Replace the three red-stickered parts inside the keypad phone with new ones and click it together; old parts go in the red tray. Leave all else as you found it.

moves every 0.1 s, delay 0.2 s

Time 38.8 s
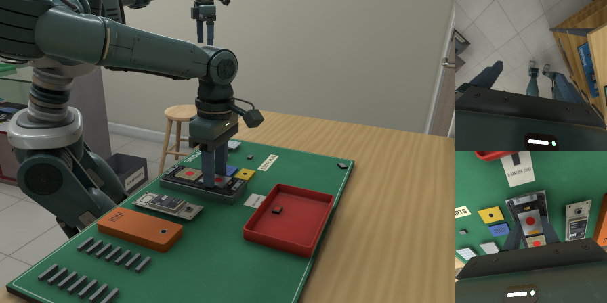C524 R497588415500600500457500410039e436512377 L482551599499600500534501406110e418512633

R500500500500500500496
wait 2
R500495500
R500489499
R503486496
R507488491
R515493481
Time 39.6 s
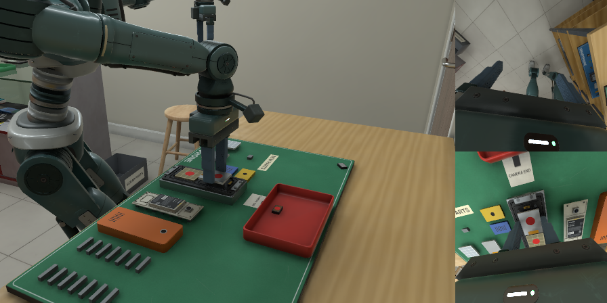C524 R497585414500600500457500410039e435512376 L482551599499600500534501406110e418512633

R523497472
R527500466
R529500463
R530500462
R529500463
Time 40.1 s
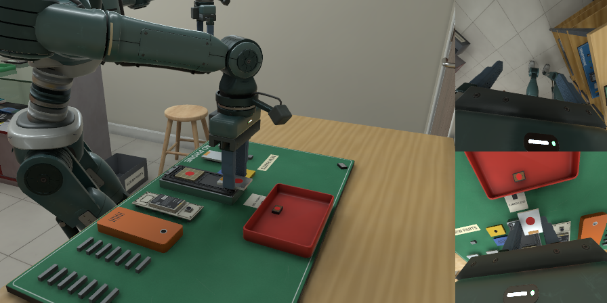C524 R508582401500600501457500410039e438512377 L482551599499600500534501406110e418512633

R526501466
R523503471
R515508481
R507511491
R502508497
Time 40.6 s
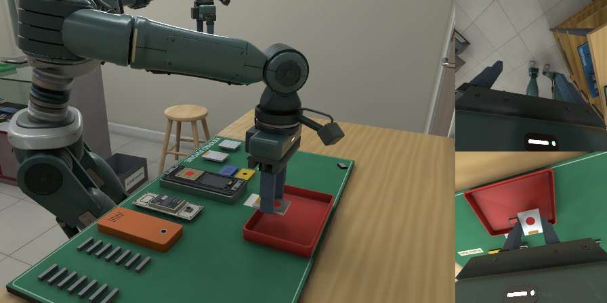C524 R522583384500600501457501410039e448514379 L482551599499600501534501406110e418512633

hold
hold
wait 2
R500505500
R500510500
R500513501
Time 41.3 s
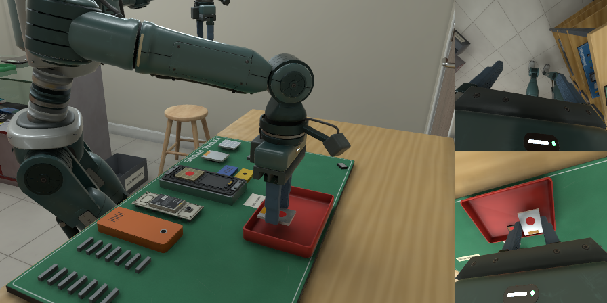C524 R523586382500600500457500410039e450514379 L482551599499600500534501406110e418512633

R500512501
R500509500
R500506500
hold
hold
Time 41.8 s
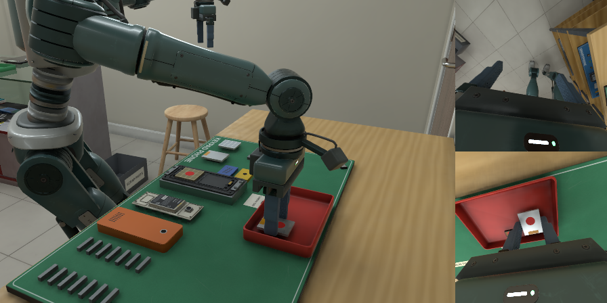C524 R523591383500600500457500410039e451515380 L482551599499600500534501406110e418512633

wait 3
R500501500500500500510
R500501500500500500509
hold
hold
R500497500
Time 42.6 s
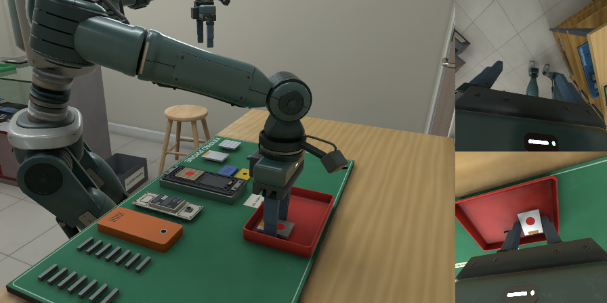C524 R523592383500600500457500409048e452515380 L482551599499600500534501406110e418512633

R500493500
R499486501
R497480503
R490480510500500500504
R480486520e480498494
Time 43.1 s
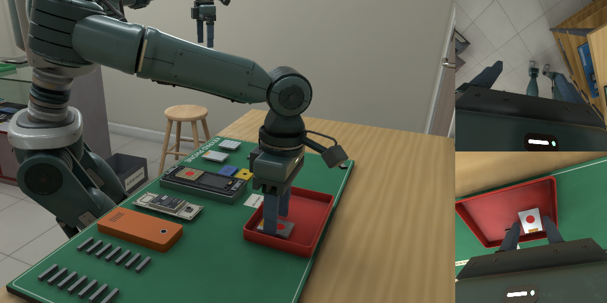C524 R523589383500600500457500410048e451515380 L482551599499600501534501406110e418512633

R472492528e475499494
R468497533e475497495
R465500535e475497496
R465501535
R465500535
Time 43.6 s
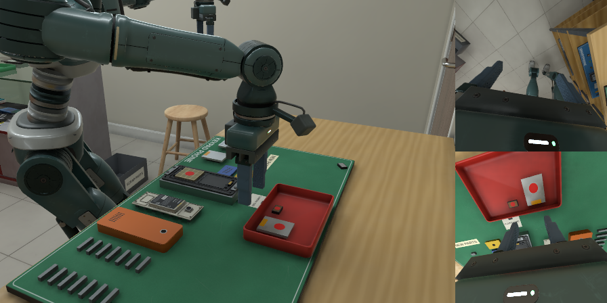C524 R512582394500600500457500410052e440513377 L482551599499600500534501406110e418512633

R465500535
R466500534
R468500533e486499499
R475503526
R484507517
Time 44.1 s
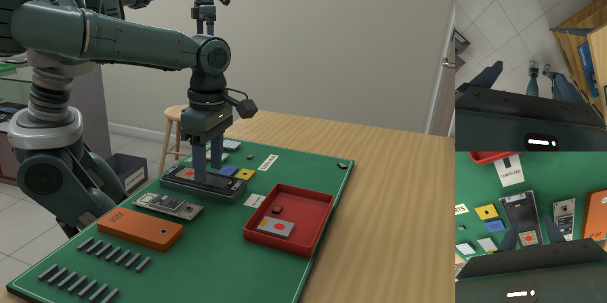C524 R493583413500600500457500410052e429511376 L482551599499600500534501406110e418512633

R491508508
R497506503
R500503500
hold
R500501500
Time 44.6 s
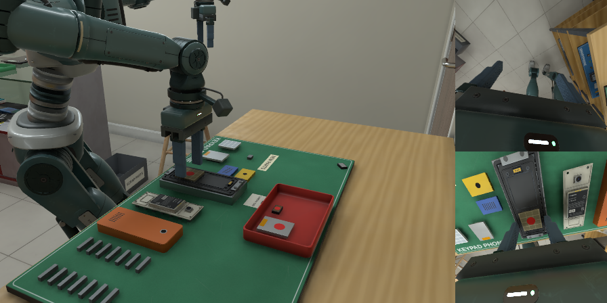C524 R484585421500600500457500410052e427510376 L482551599499600500534501406110e418512633

hold
R500500500
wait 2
R500502500
R500505500
R500505500
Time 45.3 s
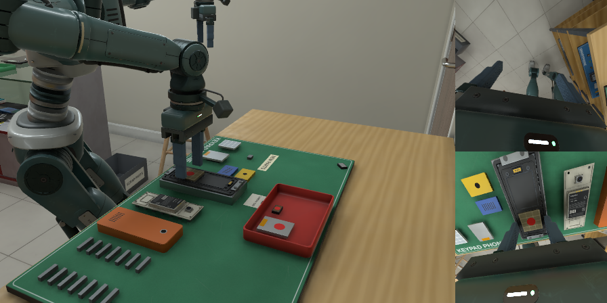C524 R485586421500600500457500409052e428510376 L482551599499600500534501406110e418512633

R500504500
hold
hold
R500500500500500500485
hold
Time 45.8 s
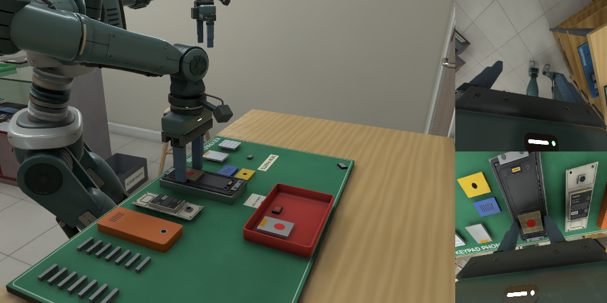C524 R485588421500600500457500410052e428510376 L482551599499600500534501406110e418512633

hold
hold
hold
hold
R500495500
R501489499
